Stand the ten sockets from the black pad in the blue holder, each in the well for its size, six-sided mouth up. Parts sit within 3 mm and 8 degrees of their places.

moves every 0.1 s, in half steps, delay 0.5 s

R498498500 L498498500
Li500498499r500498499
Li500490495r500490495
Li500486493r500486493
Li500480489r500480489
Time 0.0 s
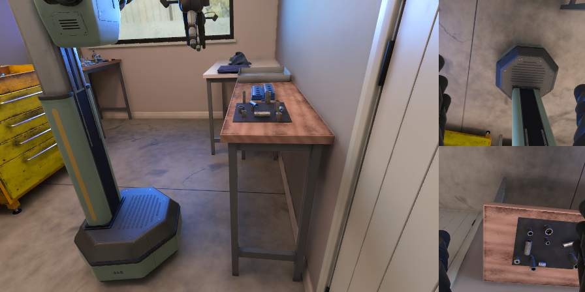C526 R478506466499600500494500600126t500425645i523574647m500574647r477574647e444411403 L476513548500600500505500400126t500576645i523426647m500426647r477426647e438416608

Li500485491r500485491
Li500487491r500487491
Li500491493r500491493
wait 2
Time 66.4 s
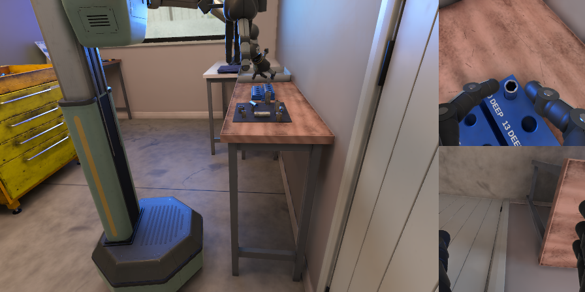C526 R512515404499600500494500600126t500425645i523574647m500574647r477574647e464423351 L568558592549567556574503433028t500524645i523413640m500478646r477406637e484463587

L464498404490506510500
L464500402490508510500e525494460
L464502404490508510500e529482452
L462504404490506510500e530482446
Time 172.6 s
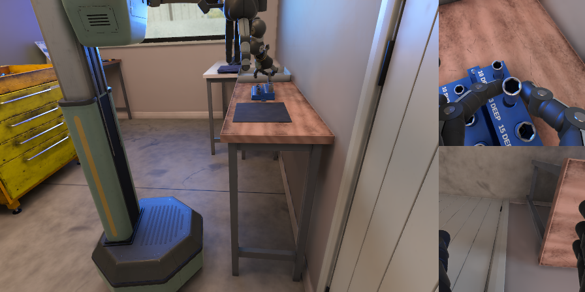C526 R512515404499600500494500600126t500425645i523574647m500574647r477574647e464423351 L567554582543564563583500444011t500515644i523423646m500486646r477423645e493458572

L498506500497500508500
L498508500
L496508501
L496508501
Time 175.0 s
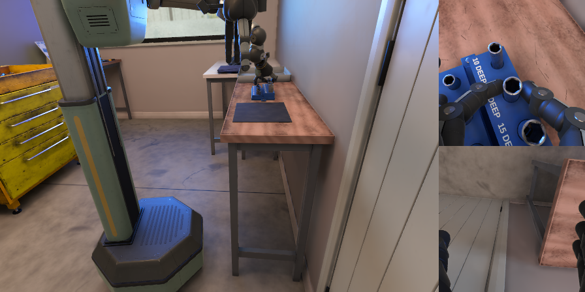C526 R512515404499600500494500600126t500425645i523574647m500574647r477574647e464423351 L567563582541567562582502443012t500516644i523423645m500486647r477423646e492466572

Lt500501500
L498492502t500504500m500497500
L498478502t500508500i500490495m500492499r500490495
L496464501t500511500i500483490m500489500r500486492
L482448499498500502500t500512500m500488500r500486492
L466436498493500505500t500511500i500489493m500489500r500487491
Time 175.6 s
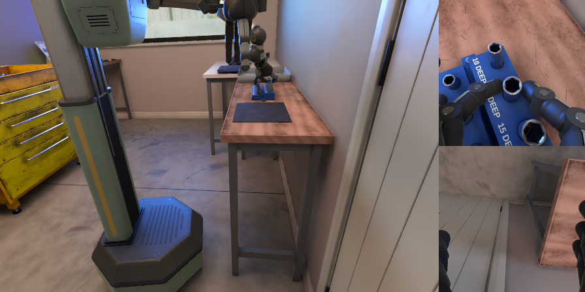C526 R512515404499600500494500600126t500425645i523574647m500574647r477574647e464423351 L567563582541567562582502443016t500518645i523423646m500484647r477423646e492466573

L445432501486498510500t500507500i500490492r500488491
L427432500482498511500i500491493r500490493
L419438498482500513500e454438557
L413442499480500513500r500497498e448432554
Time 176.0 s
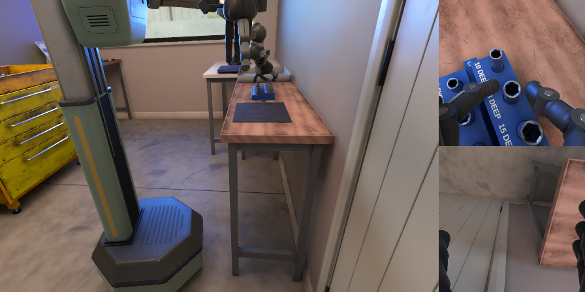C526 R512515404499600500494500600126t500425645i523574647m500574647r477574647e464423351 L567559582541567562582502443029t500524645i523415642m500478647r477415642e492464574

L409446499479498515500i500499499e445432547
L409454499479498517500e441446547
L409456497477498516500e435452546
L407462496477498514500e428466551
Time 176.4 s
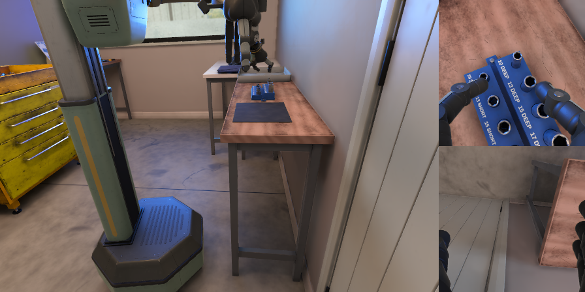C526 R512515404499600500494500600126t500425645i523574647m500574647r477574647e464423351 L556545582537574556582501443049t500534645i523401632m500467647r477400632e485453585

L417476498480500513500e438488542
L431488498484500511500
L456504498488500508500
L476512500493500505500
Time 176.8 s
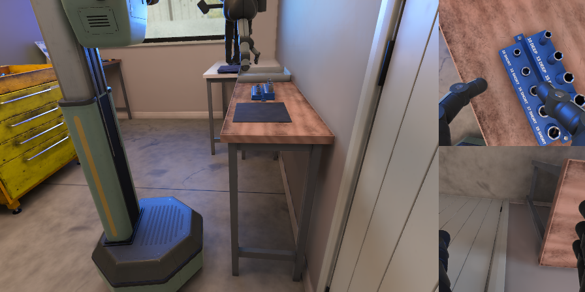C526 R512515404499600500494500600126t500425645i523574647m500574647r477574647e464423351 L538534581530585544582501443050t500535645i523398630m500467647r477398630e473440597

L488510500497498504500
hold
hold
hold
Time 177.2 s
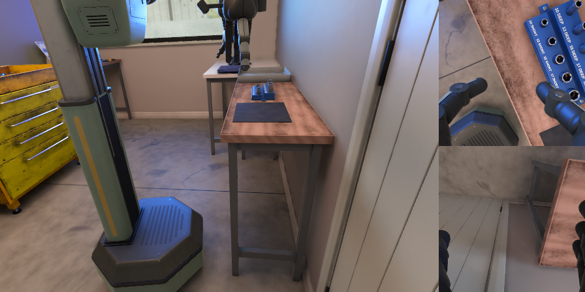C526 R512515404499600500494500600126t500425645i523574647m500574647r477574647e464423352 L520529580522593531582499443050t500535645i523398629m500467647r477398629e458436607

hold
hold
hold
hold
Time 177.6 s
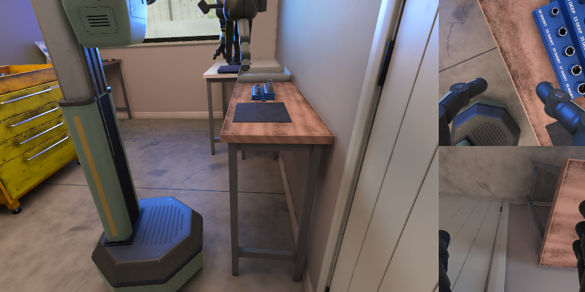C526 R512515404499600500494500600126t500425645i523574647m500574647r477574647e464423352 L517531580520594528583500444050t500535645i523398629m500467647r477398629e456437608

hold
hold
hold
hold
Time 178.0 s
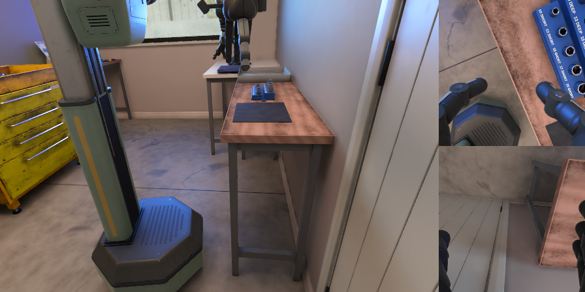C526 R512515404499600500494500600126t500425645i523574647m500574647r477574647e464423352 L517531580519594528583500444050t500535645i523398629m500467647r477398629e456437608

hold
hold
hold
hold
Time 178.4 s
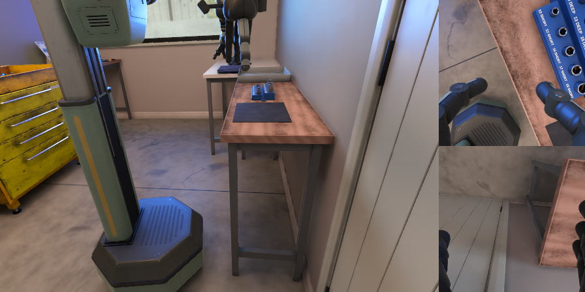C526 R512515404499600500494500600126t500425645i523574647m500574647r477574647e464423352 L517531580519594528583500444050t500535645i523398629m500467647r477398629e456437608

hold
hold
hold
hold
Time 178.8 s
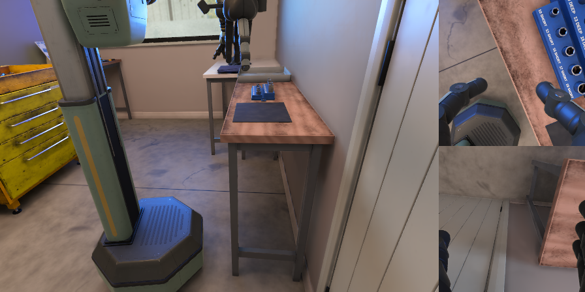C526 R512515404499600500494500600126t500425645i523574647m500574647r477574647e464423352 L517531580519594528583500444050t500535645i523398629m500467647r477398629e456437608

done
